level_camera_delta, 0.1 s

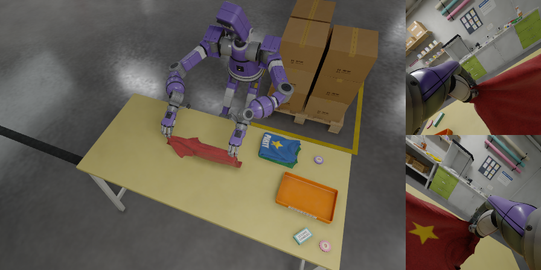R -258 1208 906, -14 93 -33, -35 -36 -86, 0, tips 16 43 122, 22 58 126, 4 58 126, -13 52 122. L 93 1207 769, -14 93 -33, 35 36 86, 1, tips 17 -44 122, 22 -60 126, 4 -60 125, -13 -54 122. Base. Camera 1432, -4 80 60, 100 5 0

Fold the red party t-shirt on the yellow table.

R502469497492501504500t503525487i498481492m501490495r500501500 L500469493492501504499t501476488i499520492m500509496r500500500 B500500500
